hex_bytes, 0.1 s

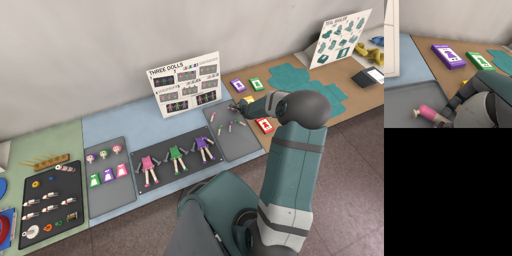R 280 775 481, -25 96 16, 53 0 85, 2, tips 16 34 124, 16 60 125, 7 44 68. Base. Head 53 66. Camera 1601, 0 91 41, 100 0 0

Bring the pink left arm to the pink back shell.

85E7EA76D8047F77E1FFF8008008008008008008008007F4800800800800800
